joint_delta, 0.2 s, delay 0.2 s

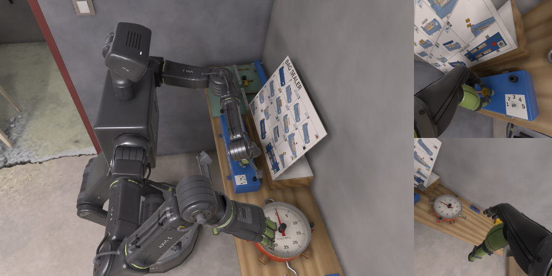R joints -9 99 62 94 97 -105 12, 343 -478 429, 0 0 -100, 100 0 0, 96, tips 15 -12 123, 21 106 124, 4 106 125, -13 107 122, -28 104 102. L joints 91 -11 -100 75 71 -109 114, 446 -68 88, -20 17 -96, -81 -58 6, 9, tips 16 -30 124, 15 -65 126, 7 -45 63, -11 -43 56, -22 -42 51. Torso joints 429. Base. Camera 232 -730 1095, 5 62 -79, 100 -5 3

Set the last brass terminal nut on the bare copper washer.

L500500500500500500500505t500503500i500497500m500500500r500500500l501501500 B500500500
